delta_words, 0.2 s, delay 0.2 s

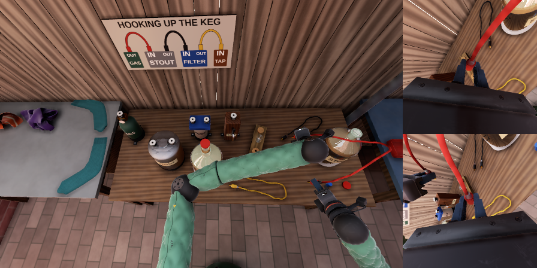R 429 804 158, 1 62 78, 61 62 -50, 18. L 391 775 359, 21 77 60, 33 52 -79, 18. Base. Camera 1125, -5 89 44, 100 5 0

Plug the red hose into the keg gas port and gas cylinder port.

R right 37 up 79 away 35 tipnear 4 ccw 10 tipright 24 close 18 L left 19 up 41 away 16 tipnear 4 ccw 13 tipright 26 close 18 B500500500
